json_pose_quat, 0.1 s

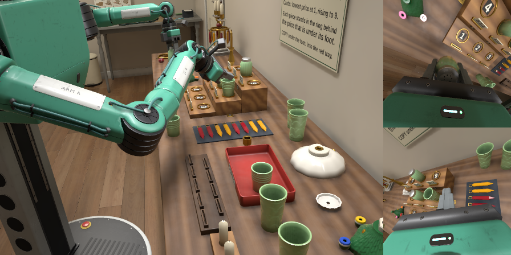R 566 341 948, 55 65 -53, 55 -76 -36, 0. L 272 664 929, 12 -16 -98, 66 -72 20, 50. Base. Camera 697 -755 1313, -22 86 -46, 97 22 -6
{"right": {"position": [0.566, 0.341, 0.948], "rotation": [0.293, -0.855, -0.188, -0.384], "gripper": 0.000}, "left": {"position": [0.272, 0.664, 0.929], "rotation": [0.097, 0.928, 0.359, 0.028], "gripper": 0.050}, "base": [0.000, 0.000, 0.000]}

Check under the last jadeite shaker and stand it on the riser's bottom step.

{"right": {"position": [0.566, 0.340, 0.948]}, "left": {"position": [0.307, 0.621, 0.941], "rotation": [0.152, 0.931, 0.331, 0.010], "gripper": 0.039}}
